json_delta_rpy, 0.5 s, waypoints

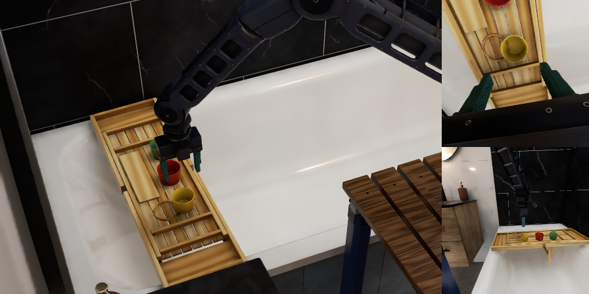R 613 582 719, 0 0 -100, 0 -100 0, 76. Camera -748 927 2047, 71 -24 -67, -35 -94 -4

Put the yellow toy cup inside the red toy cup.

{"arm": {"position": {"x": 13.6, "y": 0.5, "z": -80.0}, "rotation": {"roll": 0.2, "pitch": -0.3, "yaw": 0.0}}}
